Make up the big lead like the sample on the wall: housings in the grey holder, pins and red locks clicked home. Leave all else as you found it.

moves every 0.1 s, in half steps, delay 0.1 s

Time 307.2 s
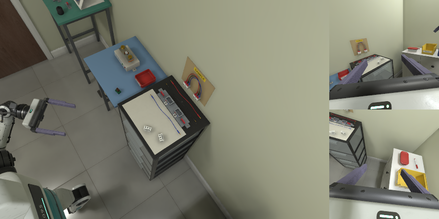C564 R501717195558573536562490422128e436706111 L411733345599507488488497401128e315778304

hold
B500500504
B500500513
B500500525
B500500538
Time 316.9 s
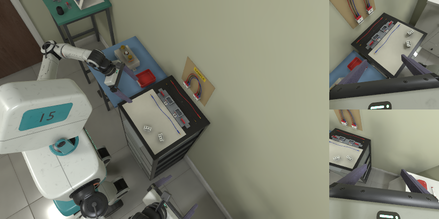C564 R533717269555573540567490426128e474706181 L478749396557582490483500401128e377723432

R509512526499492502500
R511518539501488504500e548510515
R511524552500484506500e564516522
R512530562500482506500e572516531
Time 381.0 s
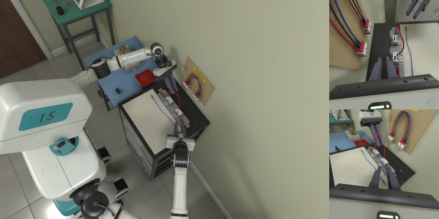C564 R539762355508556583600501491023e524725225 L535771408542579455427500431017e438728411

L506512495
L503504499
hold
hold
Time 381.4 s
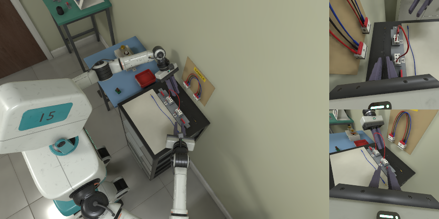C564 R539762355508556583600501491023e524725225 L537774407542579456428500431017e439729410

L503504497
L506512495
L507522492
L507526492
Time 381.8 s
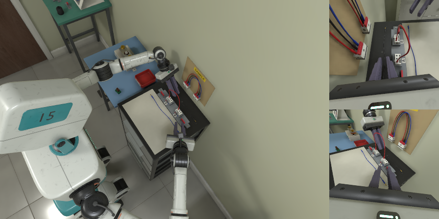C564 R539762355508556583600501491023e524725225 L538775406543579456428500431017e440729409

L506524494
L506518495
L503510497
L501504498
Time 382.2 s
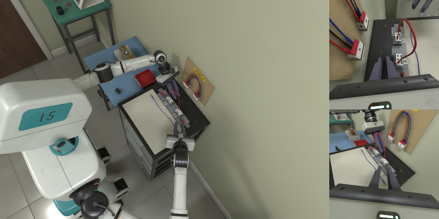C564 R539762355508556583600501491023e524725225 L539780405543579456428500431017e441731408

L500502500
L500502500500500500490
hold
hold
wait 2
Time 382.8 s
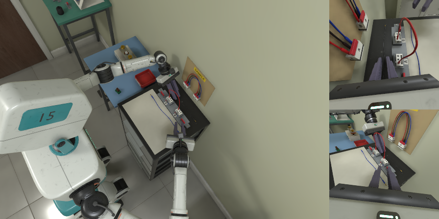C564 R539761355508556583600501491023e524725225 L539780404542579455428500431007e441731407

L501502503500500500497
L501502503500500500503
hold
hold
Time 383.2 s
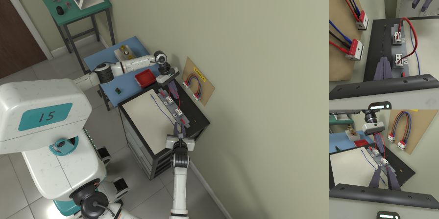C564 R539761355508556583600501491023e524725225 L539780405542579455428500431000e441731407

hold
hold
hold
hold
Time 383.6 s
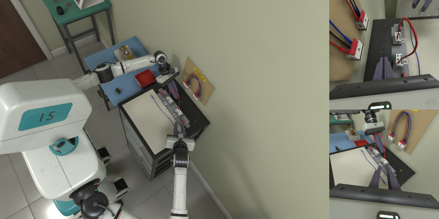C564 R539761355508556583600501491023e524725225 L539780405542579455428500431003e441731407

L502502501500500500505
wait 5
L500502500500500500503
L500502500500500500503
L500502500500500500503
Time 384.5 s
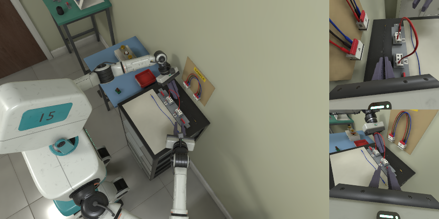C564 R539762355508556583600501491023e524725225 L539780405543579455428500431007e441731407

L500502500500500500503
L500502500500500500503
L501502498500500500497
hold
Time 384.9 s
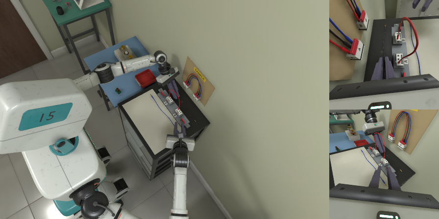C564 R539761355508556583600501491023e524725225 L539780405542579455428500431003e441731407

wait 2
L497494503
L493484508
L485466514
L479450519
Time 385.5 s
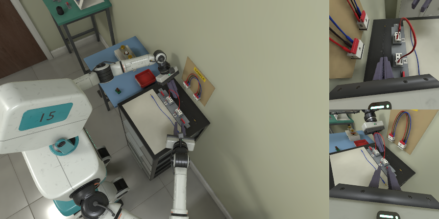C564 R539762355508556583600501491023e524725225 L539779406543579456428500431003e440731408

L473434527499500497500
L469424532497502497500
L468416536493502496500
L467412538492502493500
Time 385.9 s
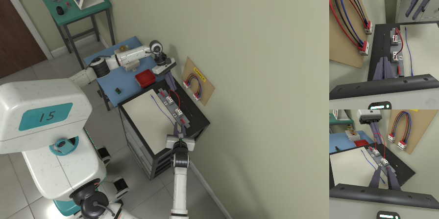C564 R539762355507556583600501491023e524725225 L533765411544578455427501431003e435726414

L466410542492504493500
L465408544492504493500
L465410537492504493500
L459416529492502493500
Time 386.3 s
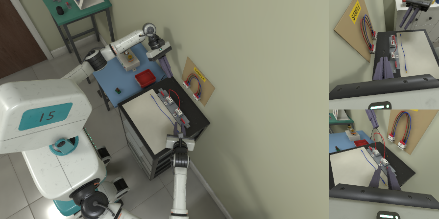C564 R539762355508556583600501491023e524725225 L526748419546573450426500432003e432716417

L451426510494502494500
L443436488495504496500
L438452464497504497500
L437466442498504499500
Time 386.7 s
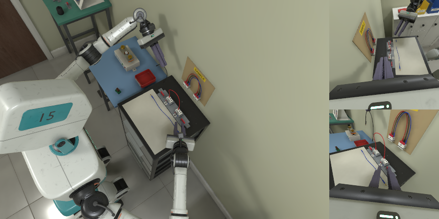C564 R539762355507556583600501491023e524725225 L515729423549567445425500434003e425713422

L446482426
L461492416497504501500
L478504409
L490514405500502500500
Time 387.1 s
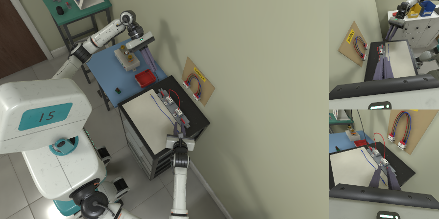C564 R539761355507556583600501491023e524725225 L503723408548567444424500435003e412721428

L498520407502502501500
L502524415503502505500
L503532430506502508500
L505538445512502510500
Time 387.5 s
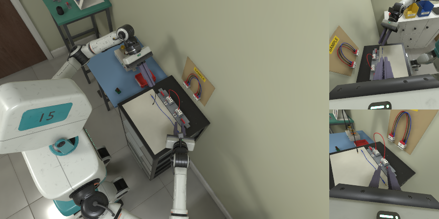C564 R539762355508556583600501491023e524725225 L502727388547569445423501436003e410725428

L506540466515500513500
L508538482517500514500
L505530491513500511500
L504520495510500507500
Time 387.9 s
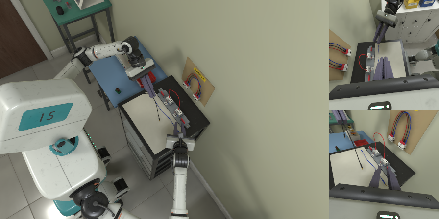C564 R539762355508556583600501491023e524725225 L503735380541577451423500436003e415724426

L503510499
L500504500501500503500
hold
hold
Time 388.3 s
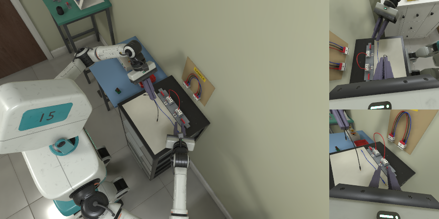C564 R539762355508556583600501491023e524725225 L504739379537582456423500436003e418723425

hold
hold
hold
hold
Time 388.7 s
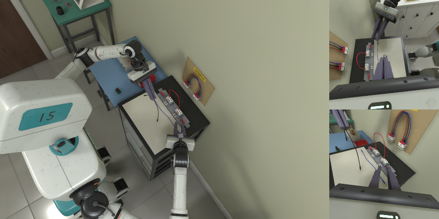C564 R539762355508556583600501491023e524725225 L504739379536582456423500436003e418723425

hold
R489502501498500499500
R474506502496502501500
R456512507496504501500
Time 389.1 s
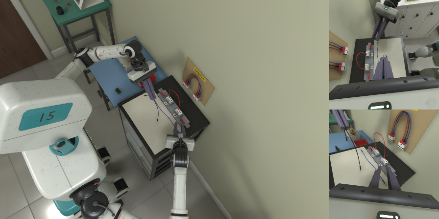C564 R538762355508556582600500491023e524725225 L504739379536582456423500436003e418723425

R440516510495504503500
R430518509492504504500
R428518509491506501500
R429518511493506502500
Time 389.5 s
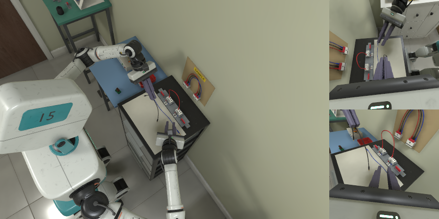C564 R526765357509560580599502487023e525727229 L504739379536582456423500436003e418723425

R434516509495504503500
R450514505495502503500
R467510504495502503500
R482506503
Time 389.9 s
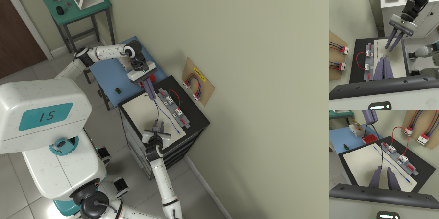C564 R512768359511563576599502484023e527731236 L504739379536582456423500436003e418723425

hold
hold
hold
R503504503500500500497e502494501
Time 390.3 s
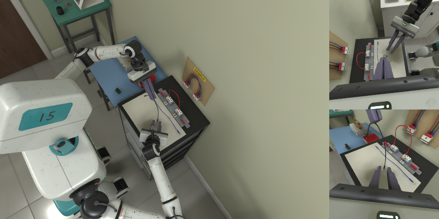C564 R510769359511565576599503483023e527732238 L504739379536582456423500436003e418723425

R503508509502500501500
R503512516
R502518520501500503500
R503520522
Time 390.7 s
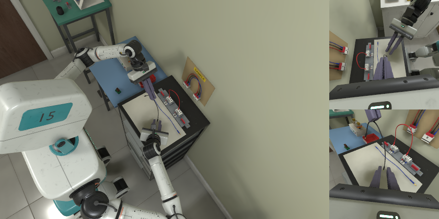C564 R511771362511564576599503483020e527732239 L504739379536582456423500436003e418723425

R504520520
R503514518
R502508513
R500504506
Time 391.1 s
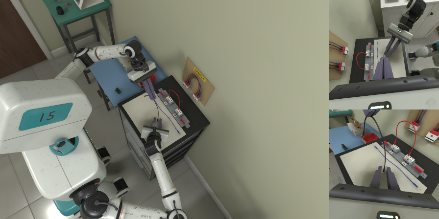C564 R511775366510564576599504483020e528735243 L504739379536582456423500436003e418723425

R499502502
hold
R500500500502500501480
hold
hold
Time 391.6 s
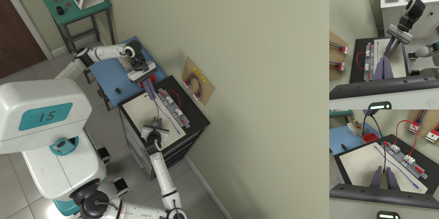C564 R511775367510564577599504483020e527736244 L504739379536582456423500436003e418723425

hold
hold
hold
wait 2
R512494502 L503502497495500496500
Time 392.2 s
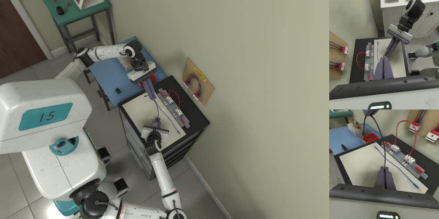C564 R511775367510563577599504483005e527736243 L504739379536582456423500436003e418723425

R529488503503500499500 L508506494490498491500
R549480505508502496500 L511512493485498487500
R565474508512502495500 L514516490481498481500
R575470509512502495500e500480479 L519518487476496478500e465562499
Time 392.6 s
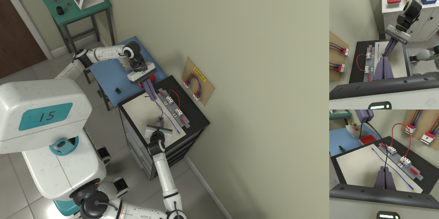C564 R517773367511561578598503483005e527734241 L505740378542577451423500436003e415728426

R577466510513502493500 L519518487474496477500
R574470513513502493500 L518518489474496477500
R565474519510502495500 L516518488474496477500
R550484528508500496500 L516516488474496477500
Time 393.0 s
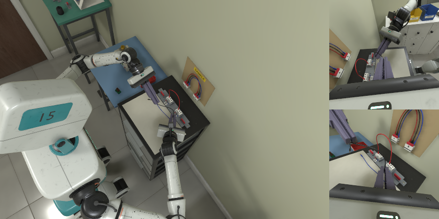C564 R534766370515553583598501482005e528731238 L509744375555558440426501433003e407741425

R530496537 L516516488474496475500
R517504539 L516516490476496478500
R508506534 L515514492477496480500
R503506522 L511510493482498484500
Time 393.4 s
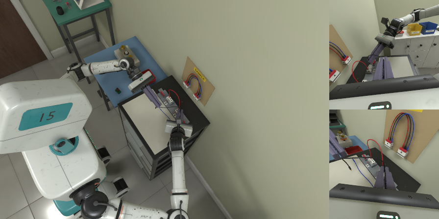C564 R542764377515550585598500482005e529731244 L512748373565535432428500431003e399753421

R503504511 L508506496488498490500
R501502504
L500502500499500497500
hold
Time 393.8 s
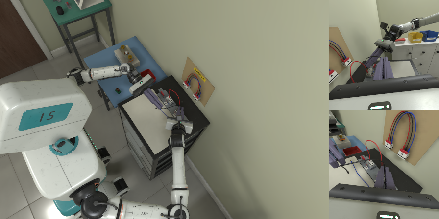C564 R542765380516550585598500482005e529732248 L514749372568523431429500430003e398760417

hold
hold
hold
hold
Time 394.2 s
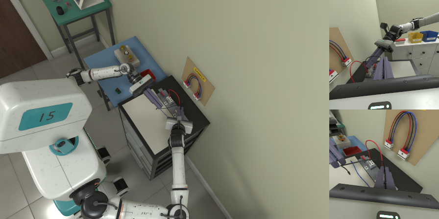C564 R542765380516550585598500482005e529732248 L514749372569522431429500430003e397760417

hold
R500504500
R500506500
R500510500
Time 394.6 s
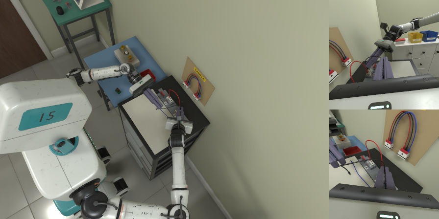C564 R542766380516550585598500482005e529732248 L514749372568522431429500430003e397760417

R500514500e500500500
R501516498
R501516498497502501500
R501520498
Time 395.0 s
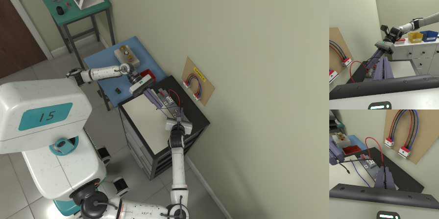C564 R542768380515550585598500482005e529733247 L514749372568522431429500430003e397760417

R501520498
R501518498
hold
hold
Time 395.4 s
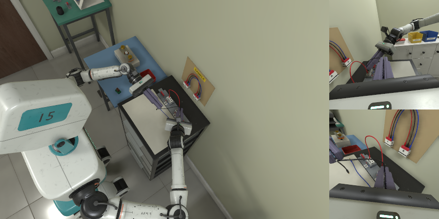C564 R542769380516549585598500482005e528734247 L514749372568522431429500430003e397760417

R501520498493500502500
R501522498
R499524496
R499528496493500502500
